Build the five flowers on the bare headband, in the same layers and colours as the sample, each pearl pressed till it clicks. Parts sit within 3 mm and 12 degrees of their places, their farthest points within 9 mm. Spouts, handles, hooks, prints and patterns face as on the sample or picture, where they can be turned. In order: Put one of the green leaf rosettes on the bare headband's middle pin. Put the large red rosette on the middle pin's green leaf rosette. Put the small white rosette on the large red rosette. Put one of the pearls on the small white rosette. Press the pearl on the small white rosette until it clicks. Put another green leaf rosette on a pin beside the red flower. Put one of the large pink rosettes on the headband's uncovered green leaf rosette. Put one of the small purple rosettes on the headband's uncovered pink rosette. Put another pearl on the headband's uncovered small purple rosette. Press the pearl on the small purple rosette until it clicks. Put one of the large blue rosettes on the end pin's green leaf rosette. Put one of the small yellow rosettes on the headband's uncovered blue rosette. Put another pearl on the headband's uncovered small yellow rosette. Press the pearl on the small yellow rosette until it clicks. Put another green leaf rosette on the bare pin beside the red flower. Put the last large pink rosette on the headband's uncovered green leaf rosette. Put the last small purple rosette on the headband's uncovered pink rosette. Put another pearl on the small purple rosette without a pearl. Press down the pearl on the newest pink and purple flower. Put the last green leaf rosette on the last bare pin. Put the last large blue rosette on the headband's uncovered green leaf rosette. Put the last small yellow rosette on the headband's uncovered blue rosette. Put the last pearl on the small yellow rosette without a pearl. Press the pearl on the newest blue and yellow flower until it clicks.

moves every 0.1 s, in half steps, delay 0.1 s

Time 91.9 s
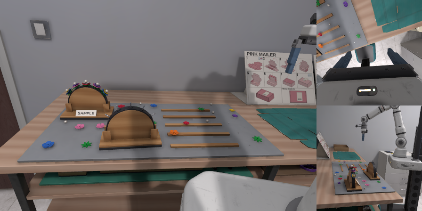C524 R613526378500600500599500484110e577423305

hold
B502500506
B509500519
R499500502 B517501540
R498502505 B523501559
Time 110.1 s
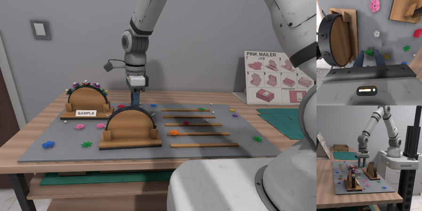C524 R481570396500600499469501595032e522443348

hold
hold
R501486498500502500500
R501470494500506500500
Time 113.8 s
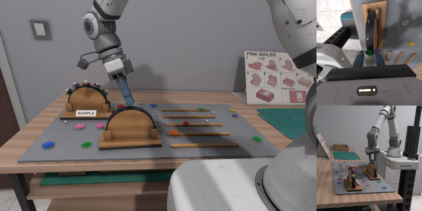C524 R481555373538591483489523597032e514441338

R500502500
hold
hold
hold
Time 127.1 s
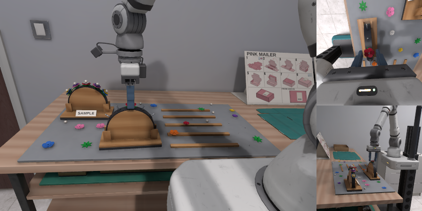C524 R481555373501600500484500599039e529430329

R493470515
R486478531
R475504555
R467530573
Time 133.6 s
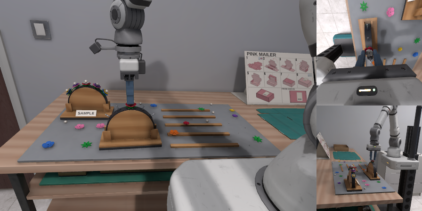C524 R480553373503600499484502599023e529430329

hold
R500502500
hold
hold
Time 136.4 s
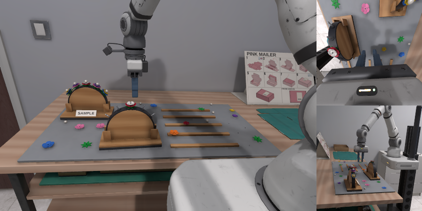C524 R481559402502600498486502599021e525439345

R501538590502502501500
R503538591502504501500
R501540590
R501542590502502501500
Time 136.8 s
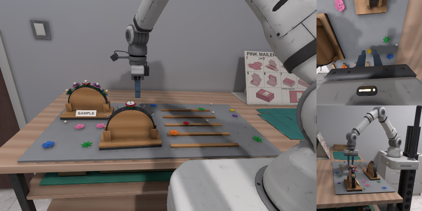C524 R481568422501600498488502599021e522451359

R502542589502502501500
R501542586502502501500
R502542580502502501500
R501540566502502501500
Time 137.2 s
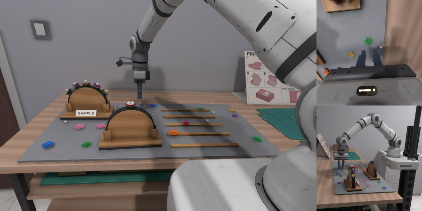C524 R481577441501600499490501599021e520467372

R502530545502502501500
R499522526
R499510513
hold
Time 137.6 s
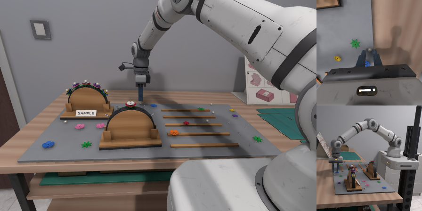C524 R481583450501600499491501600021e519478379

hold
hold
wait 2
R501506498
R501512498
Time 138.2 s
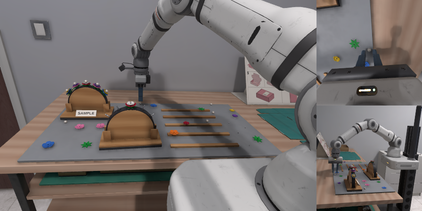C524 R481583450501600499491501600021e519479379

R500518500
R500520500
R500516500
R500512500
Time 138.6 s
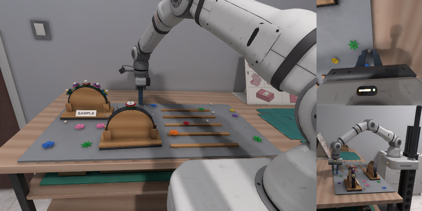C524 R481587450501600499491501600021e519481380

hold
hold
hold
hold
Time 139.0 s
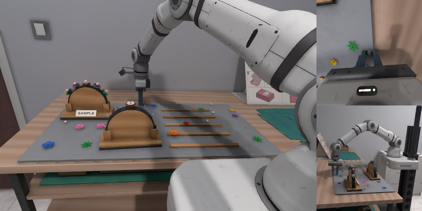C524 R481589450501600499491501600021e519482380

R500500500502500501488
hold
hold
hold
hold
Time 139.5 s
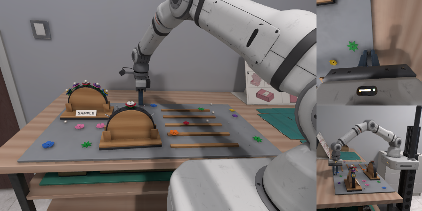C524 R481589450500600500491500600011e519481380

hold
R501486498
R501472494
R500458476
R500452452
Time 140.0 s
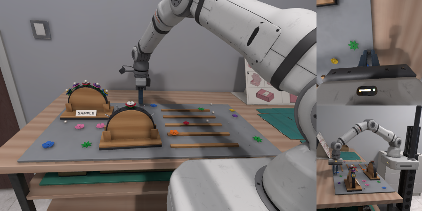C524 R481586450500600500491500600011e519479379

R498446431498498499500
R499444419
R500446412
R499448410500498500500
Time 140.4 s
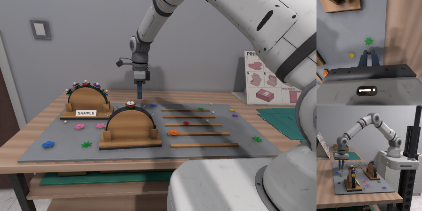C524 R481575436501600500490500599011e520464370

R498450411500496500500
R498450411
R499450410498498499500
R500452408
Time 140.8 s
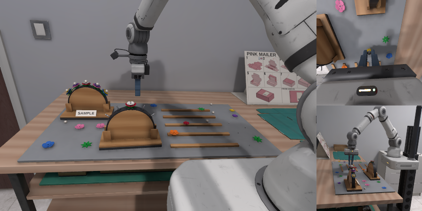C524 R481563417500600501488500599011e523448356

R499454410498496499500
R499456410
R499456410497498501500
R499458410497498501500
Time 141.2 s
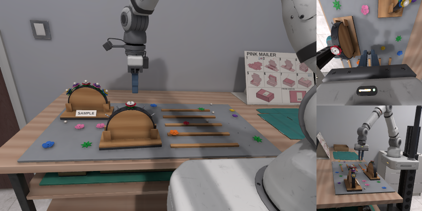C524 R481553397501600500486500599011e527436341

R499462414498498499500
R499470425
R499484445498498499500
R500496465
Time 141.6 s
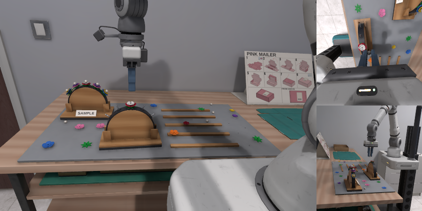C524 R481545378501600500485500599011e533428328

R498502484
R498506495
R500504500
hold
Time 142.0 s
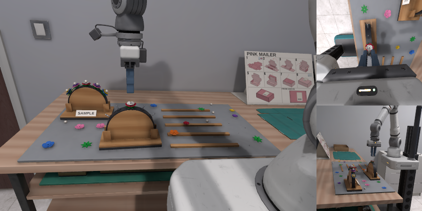C524 R480545373501600499484501599011e533427325

hold
hold
R500512500
R500524500
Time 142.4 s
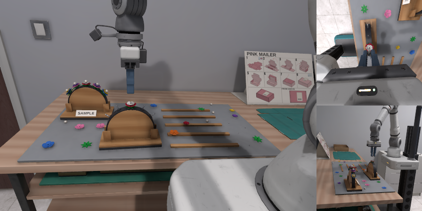C524 R481545373501600499484501599011e533427325

R500528500
R500522500
R500516500
R500510500
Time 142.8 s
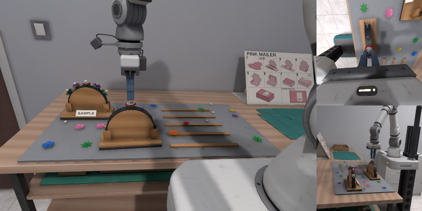C524 R481551373501600499484501599011e531429328

R500506500
R500504500
R500504500
hold
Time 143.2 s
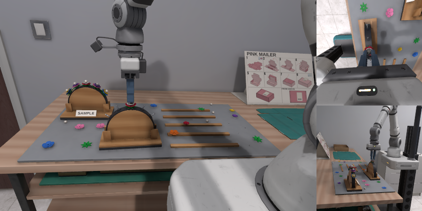C524 R481552374501600499484501599011e530429328

R501502498
R501502498
R500504500
R500504500
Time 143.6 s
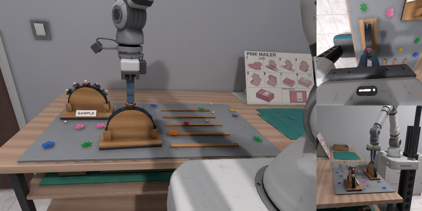C524 R481553373501600499484501599011e530430329

R500502500
hold
hold
R500500500500500500505
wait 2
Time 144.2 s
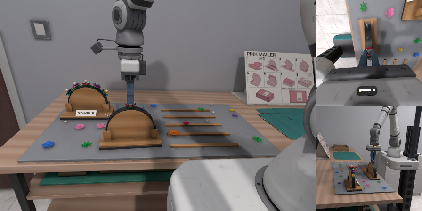C524 R481553373501600499484501599011e529430329

hold
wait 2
R500496500
R500490500
R500486500
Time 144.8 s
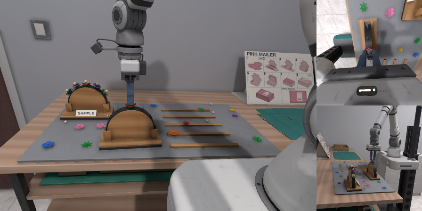C524 R481553373501600499484501599016e530430329

R500484500
R500488500
hold
hold
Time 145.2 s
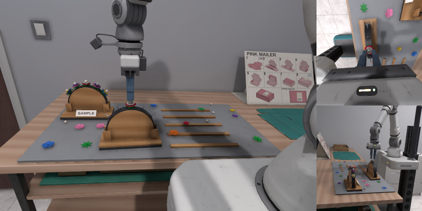C524 R481550373501600499484501599016e531429328

hold
R502500496500500500484
R503500493
hold
R499500497
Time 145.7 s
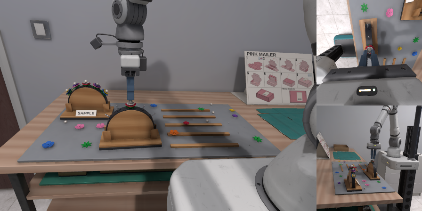C524 R481550373501600499484501599005e531428327

R497502501
R500504500
R500506500
R500508500
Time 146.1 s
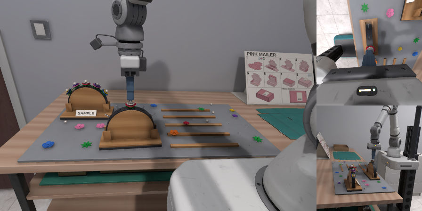C524 R481551372501600499484501599000e531429327

R500512500
R500516500
R500522500500500500500
R500528500
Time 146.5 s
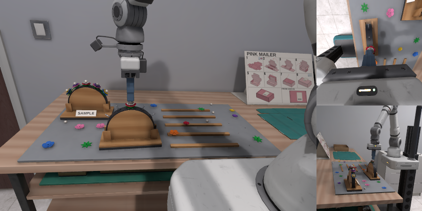C524 R481552372500600499484501599000e530429328

R501530498
hold
R500526500
R500520500
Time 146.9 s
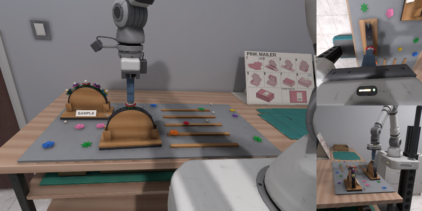C524 R481552372500600500484500599000e530429328

R500512500
R500506500
R500504500
R500502500
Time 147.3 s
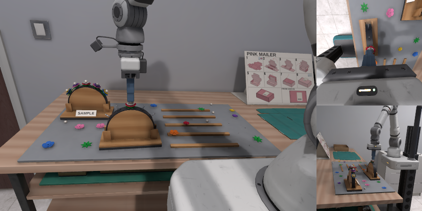C524 R481552373501600500484501599000e531429328

hold
hold
R498492499500500500540
R490482498500502500540
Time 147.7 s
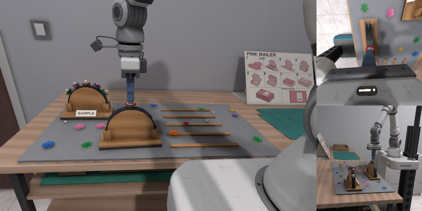C524 R481552372501600499484501599000e531429328

R467486492500504500540
R440502486500508500534
R421522485500510500500
R415538484500510500500
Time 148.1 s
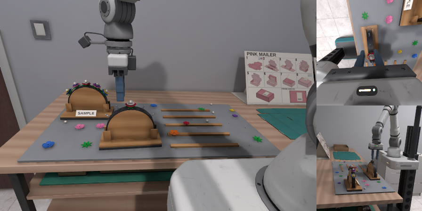C524 R472550370501600499489501599032e528430327

R418552483499510502500
R422562483499510502500
R432572485502510501500
R444578488502510501500
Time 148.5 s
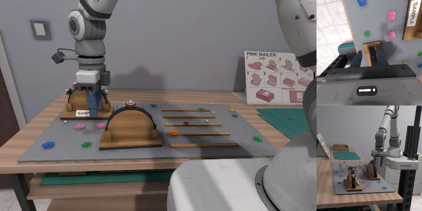C524 R454562367501600499496501600043e513439330

R458580490499510502500
R474576495499510502500
R486560498502508501500
R495540498502506501500
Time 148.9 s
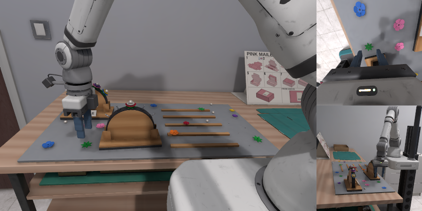C524 R446579365501600499504500600043e500450334

R500520500499504502500
R502506501
hold
hold
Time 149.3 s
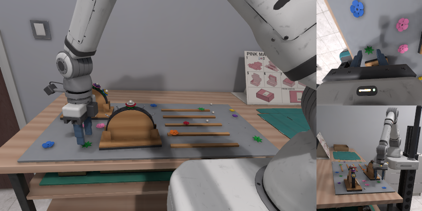C524 R446583365500600500506500600043e498453335

R500508500
R502518501
R502522501
R503520499
R503516499
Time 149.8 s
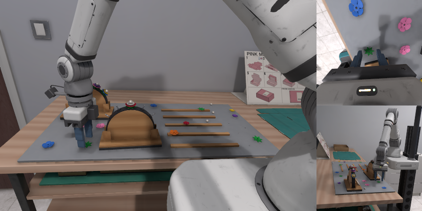C524 R446587365500600499506501600043e496455336

R500512500
R500506500
hold
hold
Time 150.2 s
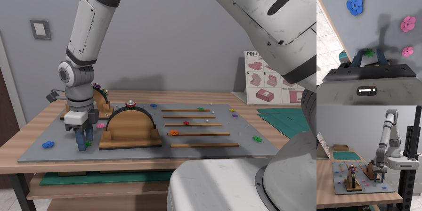C524 R446589365500600500506500600043e495456337

hold
R500500500500500500489
hold
hold
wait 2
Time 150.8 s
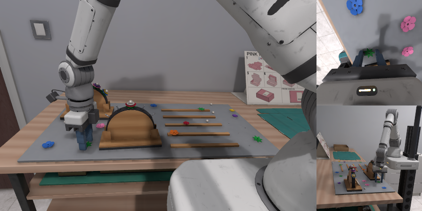C524 R446589365500600500506500600033e495456337

hold
hold
hold
R500500500500500500510
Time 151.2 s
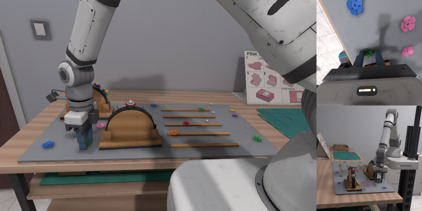C524 R446589365500600500506500600032e495456337

hold
hold
hold
R500498500500492500500
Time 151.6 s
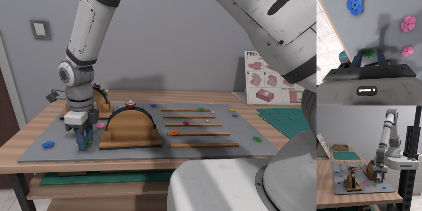C524 R446589365500600500506500600042e495456337

R501498498500480500500
R502498496500474500500
R501498498500470500500
R500498500500470500500
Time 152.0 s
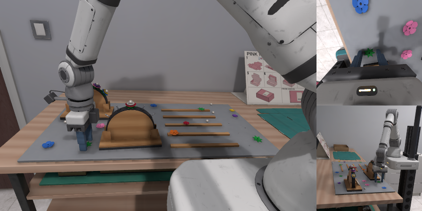C524 R446589365500600499494501600042e495456337

R500500500500472500500
R500500500500472500500
R500502500500470500500
R500502500500476500500
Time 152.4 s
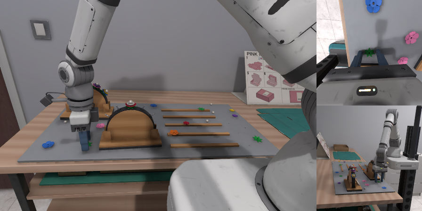C524 R446589365500600499472501596042e495456337

hold
hold
hold
hold
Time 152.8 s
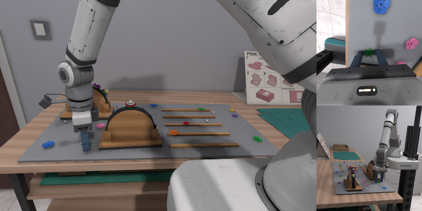C524 R446589365500600499462501592042e495456337

hold
hold
R500500500500500500490
hold
hold
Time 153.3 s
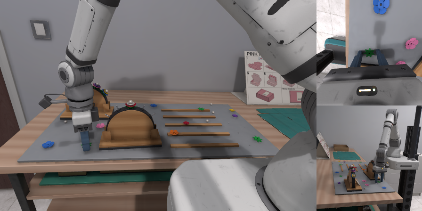C524 R446589365500600499462501592042e495456337

hold
hold
hold
R500484500
R502466501499500502500
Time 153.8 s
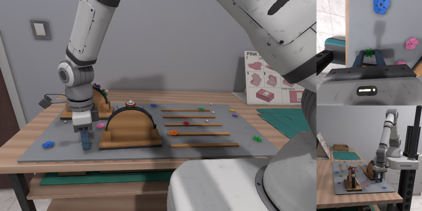C524 R446589365500600499462501592033e495456337

R506442501499502508500
R514422502497506512500
R524408504494506513500
R534404507493506515500
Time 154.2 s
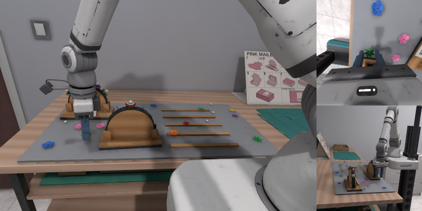C524 R448577365495600498464500593033e503448334

R543404511493508515500
R552408512493508516500
R560414514493508516500
R568420515493508516500
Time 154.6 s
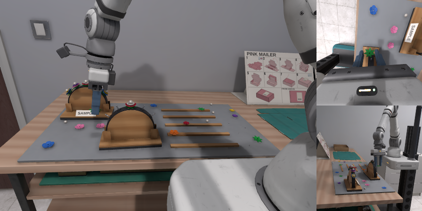C524 R457557367483598494469500595033e520434330

R576432516493508516500
R586446519493508516500
R594470520493508516500
R598494522493506516500
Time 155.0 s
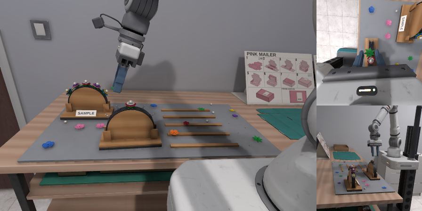C524 R473542371470595490475502597033e539425324

R588520520493506515500
R570538516493506515500
R544540509494506513500
R523534504496506509500
